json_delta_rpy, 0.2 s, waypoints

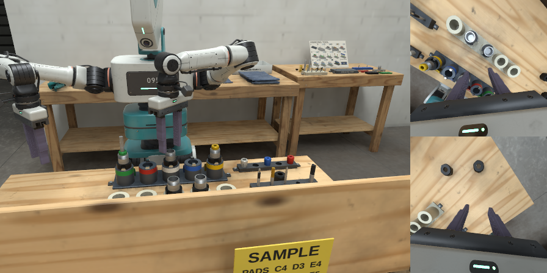R 432 -358 177, 0 0 -100, -75 -66 0, 58. L 463 50 207, 0 -1 -100, 72 -70 0, 57. Base. Camera 1347 31 611, -91 14 -39, 14 99 1

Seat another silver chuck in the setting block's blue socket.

{"right": {"position": {"x": -0.1, "y": 0.3, "z": -0.5}, "rotation": {"roll": 0.0, "pitch": -0.1, "yaw": 0.5}}, "left": {"position": {"x": 51.0, "y": 69.0, "z": -31.9}, "rotation": {"roll": 0.4, "pitch": -0.2, "yaw": 0.1}}}
